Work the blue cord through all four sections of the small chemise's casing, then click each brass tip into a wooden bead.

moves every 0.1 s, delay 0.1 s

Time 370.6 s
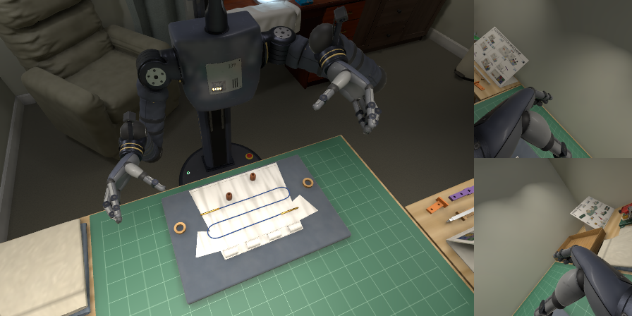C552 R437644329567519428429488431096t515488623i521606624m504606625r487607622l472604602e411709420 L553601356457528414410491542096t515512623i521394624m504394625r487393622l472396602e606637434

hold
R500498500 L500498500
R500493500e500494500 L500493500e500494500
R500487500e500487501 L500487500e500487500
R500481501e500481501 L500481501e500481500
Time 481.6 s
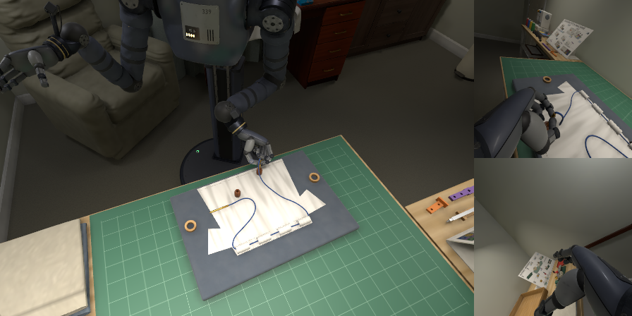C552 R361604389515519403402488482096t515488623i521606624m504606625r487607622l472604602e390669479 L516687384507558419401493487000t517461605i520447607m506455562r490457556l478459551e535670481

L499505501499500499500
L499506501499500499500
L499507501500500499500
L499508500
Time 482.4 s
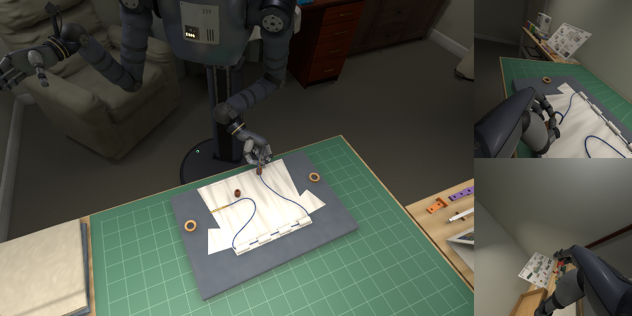C552 R361604389515519403402488483096t515488623i521606624m504606625r487607622l472604602e390669480 L516687384508556417401495486000t518461604i519447606m506455562r490457556l478459551e535670482

L500508500502500500500
L499509500
hold
L499509501
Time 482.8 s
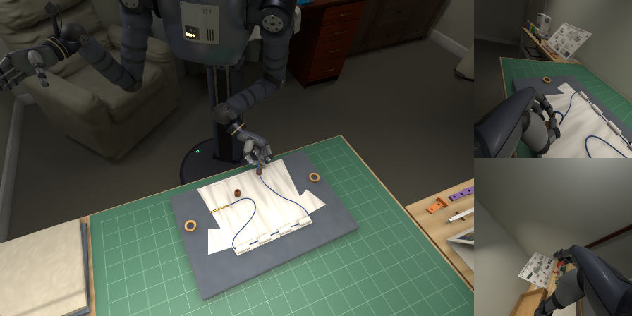C552 R361604390515519403402488483096t515488623i521606624m504606625r487607622l472604602e390669480 L516687384509556418401495486000t518461604i519447606m506455562r490457556l478459551e535670481

L500509501
hold
hold
hold
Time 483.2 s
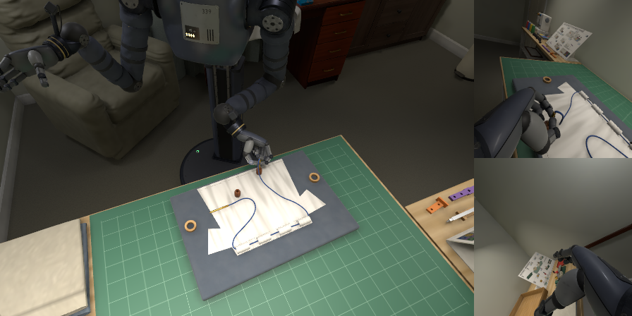C552 R361604389515519403402488483096t515488623i521606624m504606625r487607622l472604602e390669480 L516688384508556418401495486000t518461604i519447606m506455562r490457556l478459551e535670482

L499508500
L499509500502501499500
L499507500
L499508501501500499500
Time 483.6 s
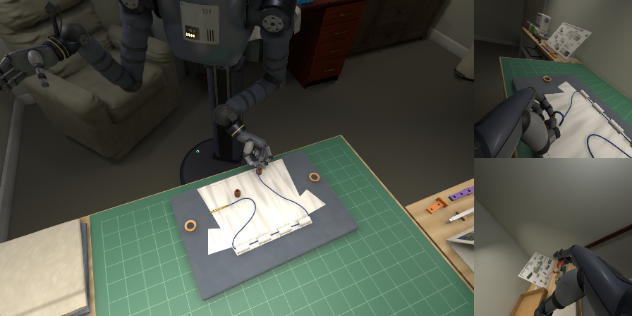C552 R361604389515519403402488482096t515488623i521606624m504606625r487607622l472604602e390669479 L516689384508557418401496487000t518461604i519447606m506455562r490457556l478459551e535670481

L499509501
L499510500
L499510500
hold
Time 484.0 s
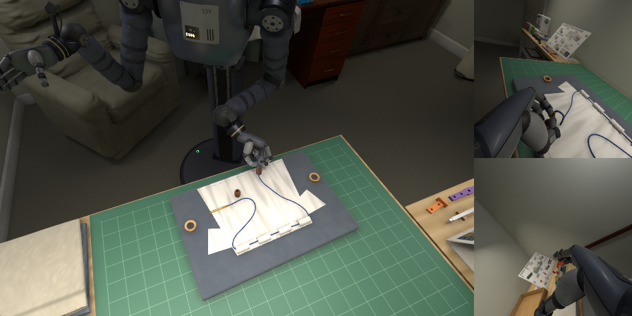C552 R361604390515519403402488483096t515488623i521606624m504606625r487607622l472604602e390669479 L515689384509557418401497486000t518461604i519447606m506455562r490457556l478459551e535670481

hold
L499506501t502487493i503513492
L499504501t500495498i501505498
L499503500t500501500i500499500
L500501500500500500500t500502501i500498500
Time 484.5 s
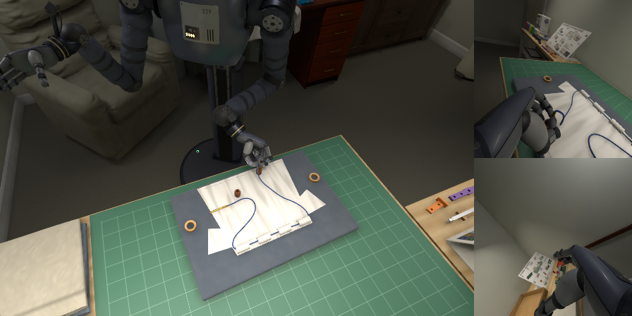C552 R361604389515519403402488482096t515488623i521606624m504606625r487607622l472604602e390669479 L515690384509557419401497487000t518461604i519447607m506455562r490457556l478459551e535670481

Lt500503500i500498499
L499500501t500504500i500497499
L499499503t499509501i498489500m500501505r500502503l500501502
L499499506t499509502i498490501m500502507r500501503l500502505e504498502
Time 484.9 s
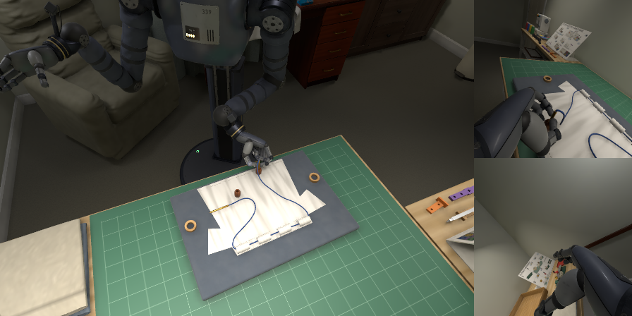C552 R361604389515519403402488482096t515488623i521606624m504606625r487607622l472604602e390669479 L515690384509558419401497487000t518465604i519444606m506455562r490457556l478459551e535670482

L499498511t499505501m500502508r500502507l500501504
L498495515t500501501m500500506r500501504
L496486516i500500501m500500505l500500502
L494477513t500497501i500503501r500501504l501501504
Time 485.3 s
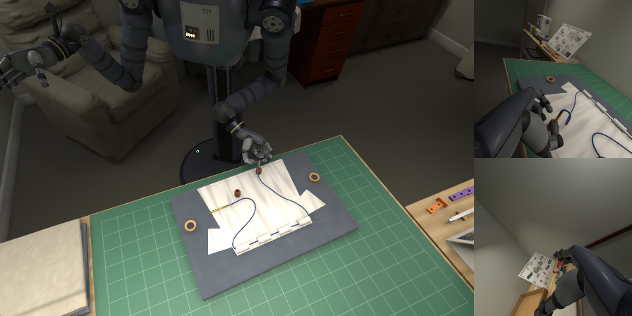C552 R361604389515519403402488482096t515488623i521606624m504606625r487607622l472604602e390669480 L515689389509557419401497487011t517472606i517434607m506457571r490459562l478460555e536669485

L492467503t500498500i500502500m500500502
L491462492t500495498i501504498m500500499r500500501l501500501e484506487
L490467485501505499500t500500499i500501499m500499501r500500501l500500501e488508480
L490476482503510498500t500498499i501504499m500500499r500500499l500500499e494507481
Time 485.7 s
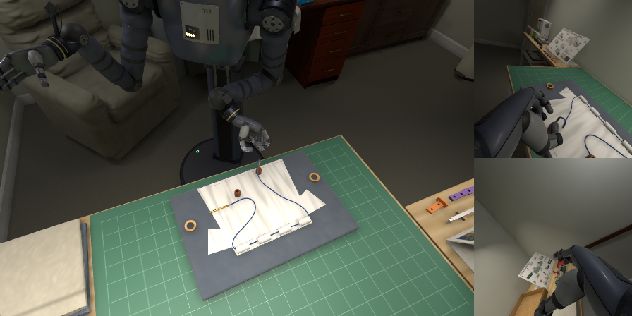C552 R361604389515519403402488483096t515488623i521606624m504606625r487607622l472604602e390669480 L511675391509558419401497487008t518470606i518436607m506457574r490460565l479461559e531669484

L489483479504513497500t500500501i500500501m500500501r500500501l500500501e499506479
L488488477505516496500t500499500i500501500
L487492476505517496500t500500501i500499501
L487495477505518496500
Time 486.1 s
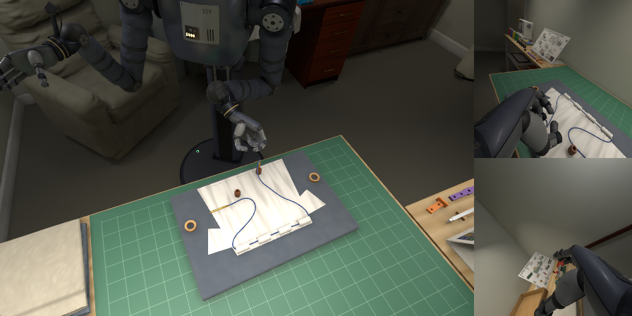C552 R361604389515519403402488482096t515488623i521606624m504606625r487607622l472604602e390669479 L506667382496562422400501506005t518468606i518438607m506457574r490460565l479461559e530672475

L488497478506518497500
L489498479506517497500e512502476
L489500480505517496500e522501467
L489502480506518496500e524499466
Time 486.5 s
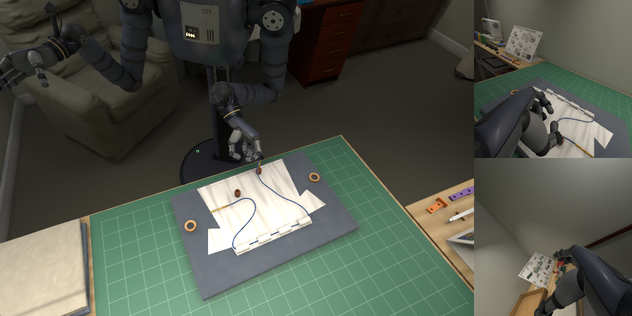C552 R361604389515519403402488482096t515488623i521606624m504606625r487607622l472604602e390669480 L499666372480569431405505532006t518468606i518438608m506457574r490460566l479461559e533674465

L490503480506518497500e518498473
L490504481506518497500e514497478
L490506482506518496500e510497482
L490509482506517496500e507497485
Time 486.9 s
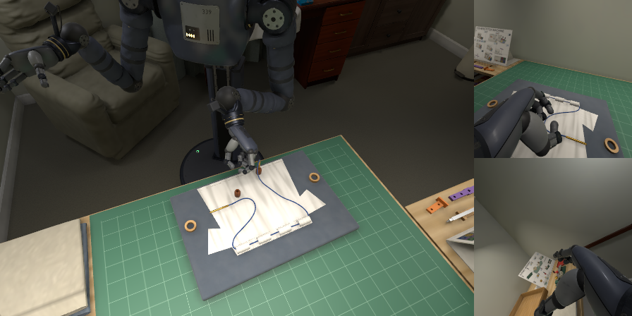C552 R361604389515519403402488482096t515488623i521606624m504606625r487607622l472604602e390669479 L494667364468577444418506557006t518468606i518438608m506457574r490460566l479461559e541673452

L491513483505517497500
L492516484505518497500
L493521487506518497500
L495525489506517497500
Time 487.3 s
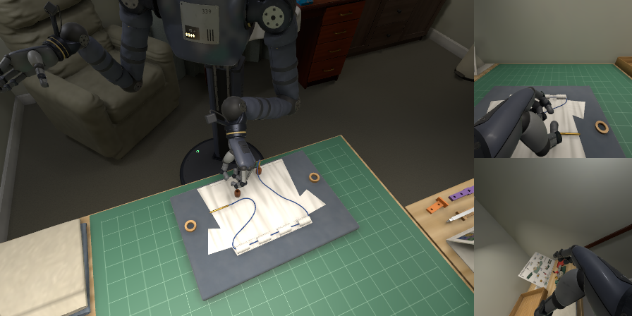C552 R361604389515519403402488482096t515488623i521606624m504606625r487607622l472604602e390669480 L489673357460583461436505577006t518468606i518438608m506457574r490460566l479461559e546671446

L496527491505516497500
L496528493504514497500
L497528496503510498500e512495495
L498525497502506499500
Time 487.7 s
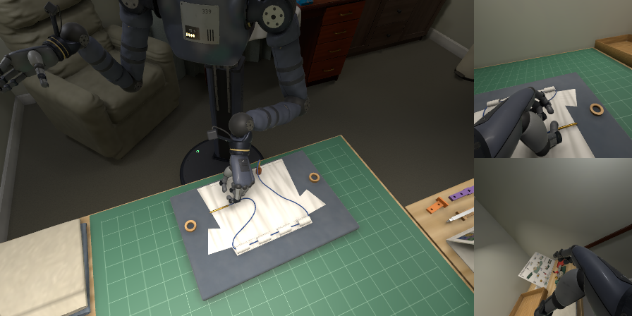C552 R361604389515519403402488482096t515488623i521606624m504606625r487607622l472604602e390669480 L487685354457587478457501590006t518468606i518438608m506457574r490460566l479461559e552668441

L499520497
L499515498
L499508500
hold
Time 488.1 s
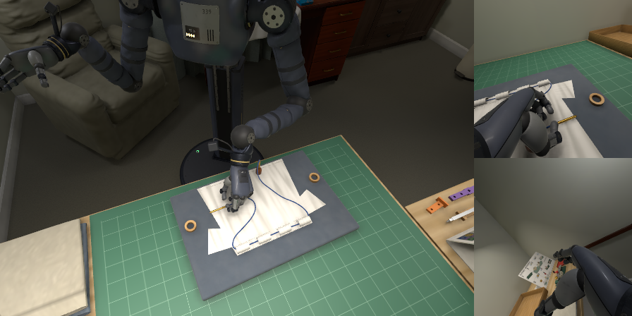C552 R361604389515519403402488482096t515488623i521606624m504606625r487607622l472604602e390669480 L486694353456588482462500592006t518468606i518438608m506457574r490460566l479461559e554668441

L500500500
hold
L500501500
L500505500
L500510500
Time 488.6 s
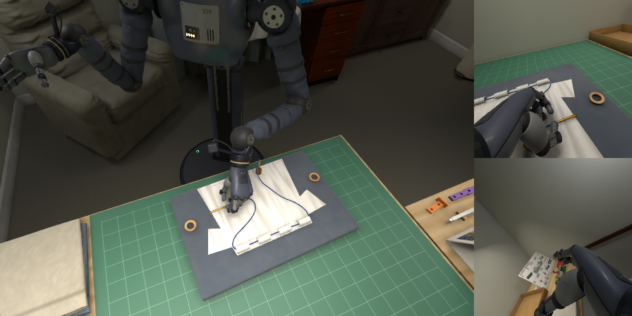C552 R361604389515519403402488482096t515488623i521606624m504606625r487607622l472604602e390669480 L486695353456588482461500592006t518468606i518438608m506457574r490460566l479461559e554668441

L499512500
L499511500
L500509500
L500506500
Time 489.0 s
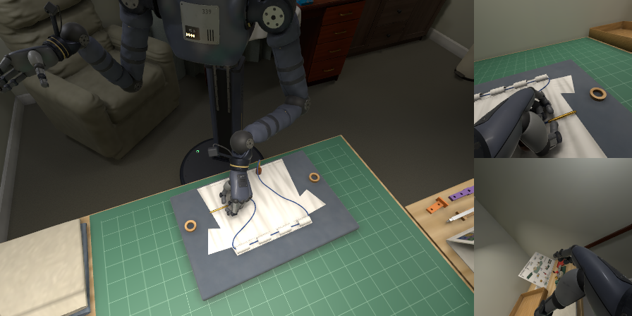C552 R361604389515519403402488482096t515488623i521606624m504606625r487607622l472604602e390669480 L486700352456588482461500592006t518468606i518438608m506457574r490460566l479461559e553669443

L500503500
Lt500501500
Li499500500
Lt500495500i500505500
Lt500496500
hold
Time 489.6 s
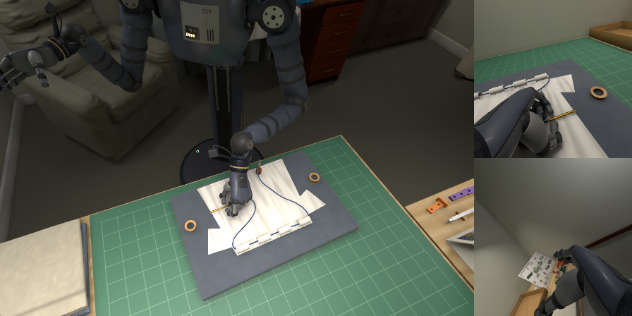C552 R361604389515519403402488482096t515488623i521606624m504606625r487607622l472604602e390669480 L486701352456588482461500592005t518468606i518438607m506457574r490460566l479461559e553669443

Lt499498500i500504500
Li500504501
Lt499502501i500504501
Lt500504500i501504500
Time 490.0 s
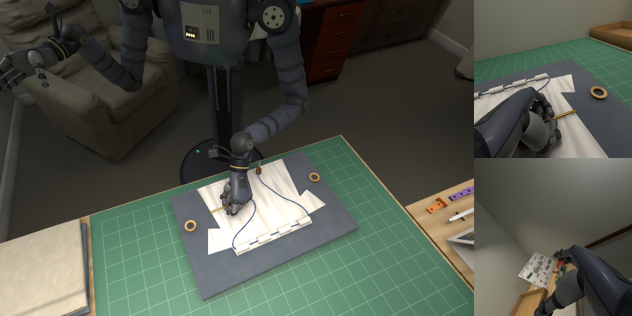C552 R361604389515519403402488482096t515488623i521606624m504606625r487607622l472604602e390669480 L486701352456588482461500592000t518463606i519444607m506457574r490460566l479461559e553669443

L500502500t500500499i500501500
Lt500496499i500503498m500500498r500500499l500500499
Lt501492498i501505497m500500497r500500497l501500497
L500500500t500493497m500500497
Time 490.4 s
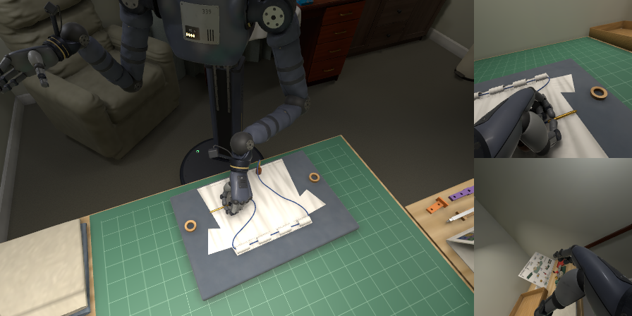C552 R361604389515519403402488482096t515488623i521606624m504606625r487607622l472604602e390669480 L486701352456588482461500592000t518464605i519447607m506457574r490460566l479461559e553669443

L500497500t500493497i501506497m500500497r500500497
L500493500t500493497i501507496m500500497r500500497l501500498
L500490500t501495498i501505497m500500497l500500498
L500489500t501497499i501503498m500500497r500500497l500500498
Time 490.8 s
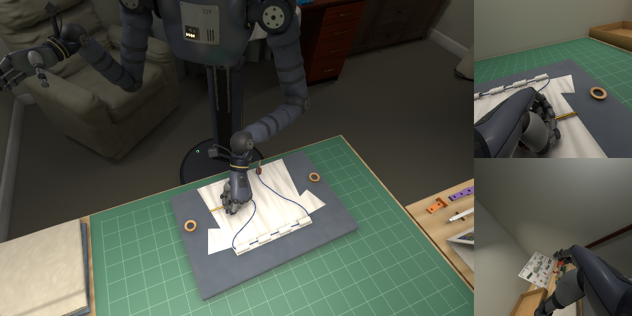C552 R361604389515519403402488482096t515488623i521606624m504606625r487607622l472604602e390669480 L486699352456588482461500592000t517463606i519447608m507457570r490460562l479461556e553669443

L500488500m500500497r500500497l500500498
L501491500r500499498l500499498e503498495
Lm500499498
L500499500
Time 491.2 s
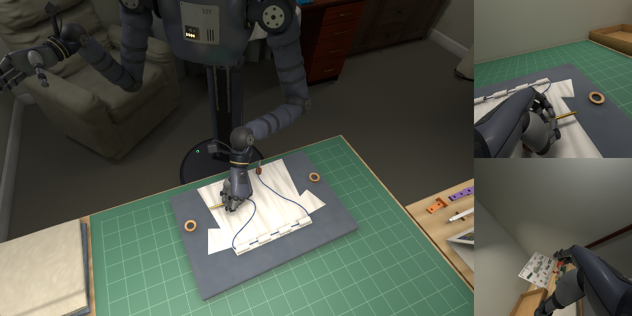C552 R361604389515519403402488482096t515488623i521606624m504606625r487607622l472604602e390669479 L486695352456588482461500592000t518463606i520447608m507457566r491460559l479460553e553668441

Lr499499499l500499500
hold
L496499498
L490498493500499500500
L484498488500498500500
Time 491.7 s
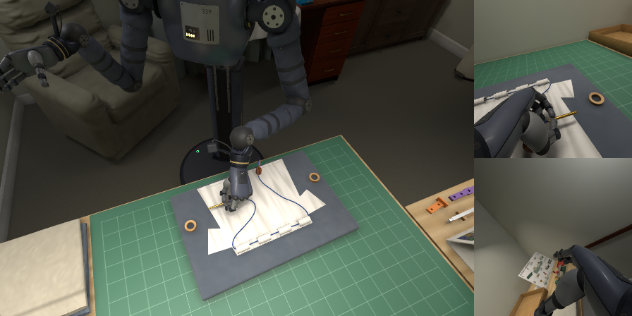C552 R361604389515519403402488482096t515488623i521606624m504606625r487607622l472604602e390669479 L485694352456588482461500592000t518463606i520447608m507456565r490458558l478459553e553668441

L478498484500497500500
L473498481500497500500
L469498479500496500500
L471501481499496500500e472497479
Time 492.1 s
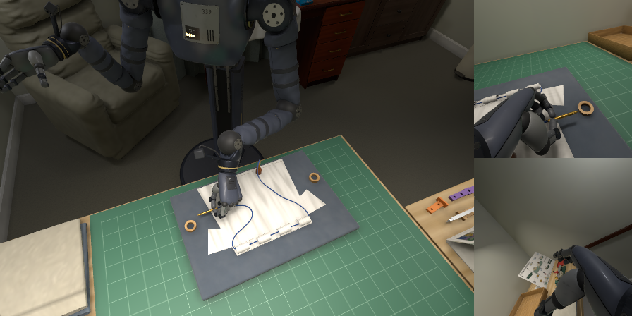C552 R361604389515519403402488483096t515488623i521606624m504606625r487607622l472604602e390669479 L476694346457588480458500591000t518463606i520447608m507456565r490458558l478459553e542670434

L477507485e486494479
L486510489t500496498i500504498r500499499l500500499e494495485
L493510494t501495497i501505497m500500499e496498493
L497508498t500497499i500502499e498500499
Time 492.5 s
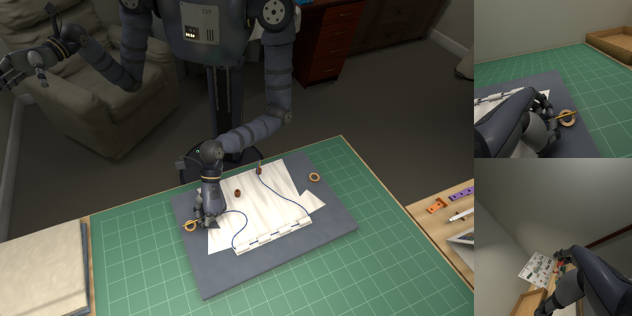C552 R361605389515519403402488483096t515488623i521606624m504606625r487607622l472604602e390669480 L466696339458588478455500589000t518463606i519447608m507456565r490458558l478459553e533668426

Lt501500500i501500500m500500501r500501501l500500501e499500500
L500501500t500502500i500498500m500500501r500501501
Lt500503500i500497500
Lt500505500i500496500
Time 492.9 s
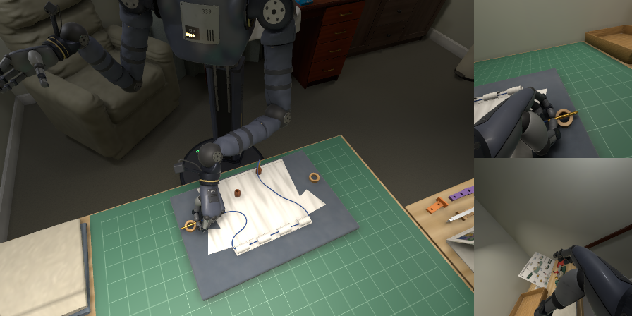C552 R361604389515519403402488482096t515488623i521606624m504606625r487607622l472604602e390669480 L465698338458588478455500589000t518463606i520447608m507456565r490458558l478459553e533668426

Lt500503500i499494500m500501503r500500502l501501502
Lm500501505r500502503l501502503
Lm500500506r500503504l500501502
L501500500499500502500i499499500m500500506r500502503l500500502
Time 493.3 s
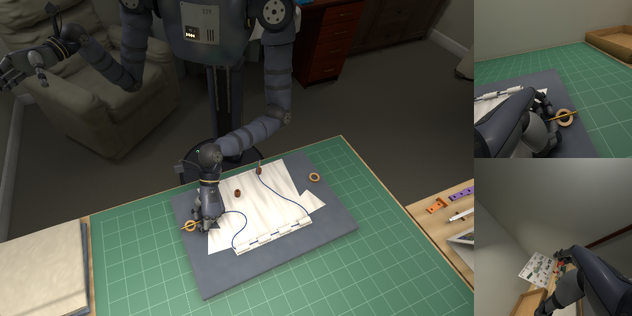C552 R361604389515519403402488482096t515488623i521606624m504606625r487607622l472604602e390669480 L465698338458588478455500589004t518467606i519441608m507457568r490459560l478460555e533668426

L502501501498501505500r500500502l500500502
L502502502497503507500r500500502
L502502502496504508500r500500502l500500502
L502501501497503506500r500500502
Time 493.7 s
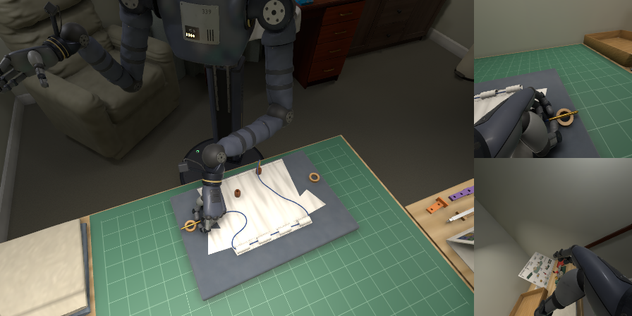C552 R361604389515519403402488482096t515488623i521606624m504606625r487607622l472604602e390669480 L465699338452585477457500590004t518467606i518439608m507457573r490461563l478460557e536668428

L501501500499501503500l501500502
Lm500500501r500499501
Lr500499501
Lt500495500i501505500
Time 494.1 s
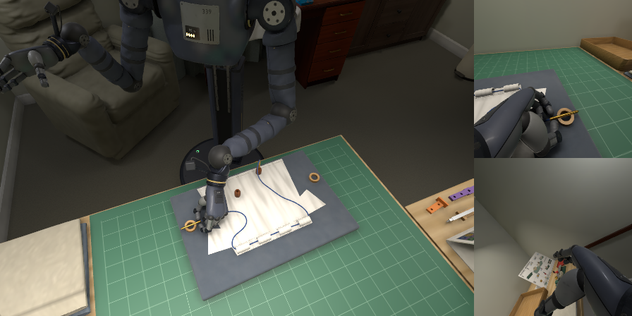C552 R361604389515519403402488482096t515488623i521606624m504606625r487607622l472604602e390669480 L465699338446581476459500591004t518467606i518439608m507457573r490461565l478460559e538669430

hold
Li501505500
Li500505500
Lt500503500i500503500
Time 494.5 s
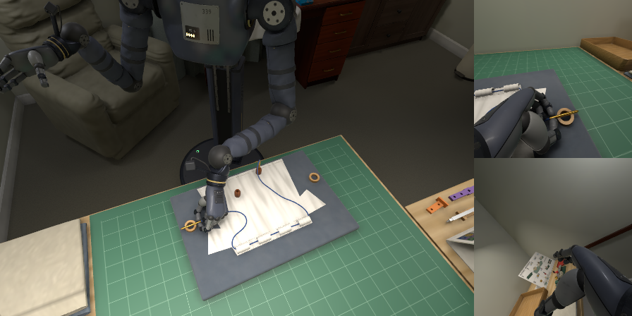C552 R361604389515519403402488482096t515488623i521606624m504606625r487607622l472604602e390669480 L465699338446581476459500591000t518463606i519444608m507457574r490460566l479460559e538669430

Lt500501499i500502498m500500499
Lt500497497i501504496m500500497r500500497l500500498
Lt500493496i501505496
L500499500m500500497r500500497l501500497
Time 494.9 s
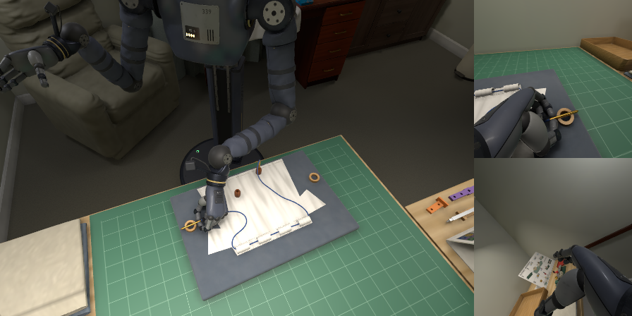C552 R361604389515519403402488482096t515488623i521606624m504606625r487607622l472604602e390669480 L465699338446581476459500591000t518464605i519446607m507457573r490460565l479460559e538669430

L500496500t501493497i501505498m500500497r500500497
L500492500t501494498m500500497r500500497l501500498
L500490500m500500497r500500497l500500498
L501489500t501494497i501506497m500500497r500500497l500500498
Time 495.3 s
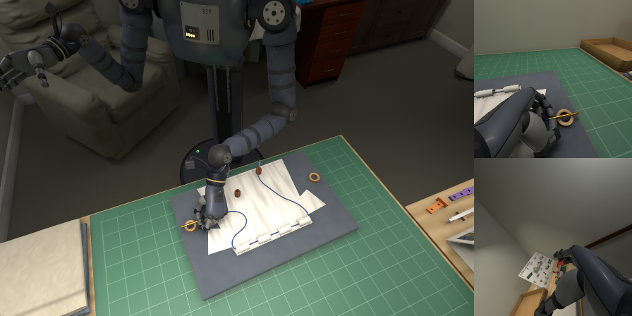C552 R361604389515519403402488482096t515488623i521606624m504606625r487607622l472604602e390669480 L465697338446581476459500591000t518463605i519447607m507457569r490460562l479460556e538669430

L501488500t501493497m500500497l500500498
L500491500m500500497r500499497l500499498
hold
Li501507497m500499498l500499498
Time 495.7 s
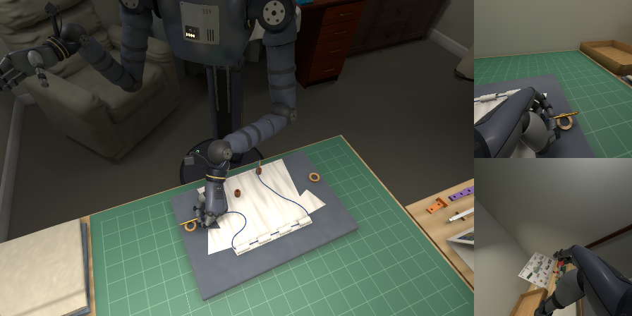C552 R361604389515519403402488482096t515488623i521606624m504606625r487607622l472604602e390669480 L465693338446581476459500591000t518462605i519447607m507457566r490460559l479460553e538668429

hold
Lm500499498r499499499
L502497502499501499500
L504492503499502497500
